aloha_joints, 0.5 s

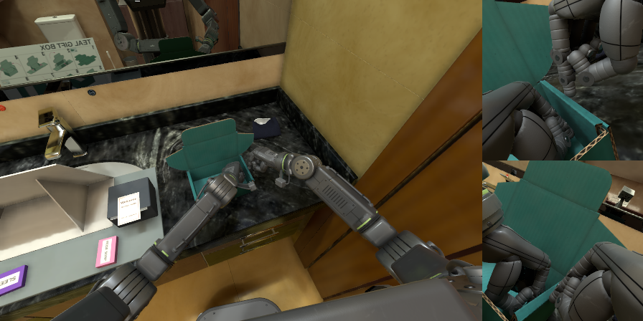R joints 16 33 -28 94 72 -33 -21, 544 -116 78, 22 50 -84, 77 44 46, 0, tips 17 37 67, 16 34 102, 5 37 62, -9 34 56, -18 32 50. L joints 24 3 -49 82 -7 -47 61, 539 -93 26, 18 -39 -90, -98 4 -21, 0, tips 18 -37 68, 14 -40 105, 5 -37 63, -8 -34 56, -19 -33 50. Torso joints 794. Base. Head -10 51. Camera 127 -14 639, 62 -11 -78, -17 -98 0
[0.411, 0.051, -0.863, 1.432, -0.117, -0.824, 1.066, 0.00, 0.018, -0.037, 0.068, 0.014, -0.040, 0.105, 0.005, -0.037, 0.063, -0.008, -0.034, 0.056, -0.019, -0.033, 0.050, 0.277, 0.584, -0.496, 1.649, 1.261, -0.569, -0.368, 0.00, 0.017, 0.037, 0.067, 0.016, 0.034, 0.102, 0.005, 0.037, 0.062, -0.009, 0.034, 0.056, -0.018, 0.032, 0.050, 0.794, 0.000, 0.000, 0.000, -0.175, 0.891]

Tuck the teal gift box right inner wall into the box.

[0.417, 0.054, -0.870, 1.422, -0.100, -0.810, 1.054, 0.00, 0.018, -0.037, 0.068, 0.013, -0.049, 0.107, 0.005, -0.036, 0.063, -0.008, -0.034, 0.056, -0.019, -0.033, 0.051, 0.263, 0.590, -0.491, 1.665, 1.244, -0.565, -0.347, 0.00, 0.017, 0.037, 0.067, 0.016, 0.034, 0.101, 0.005, 0.036, 0.063, -0.009, 0.034, 0.056, -0.018, 0.032, 0.050, 0.794, 0.000, 0.000, 0.000, -0.176, 0.891]
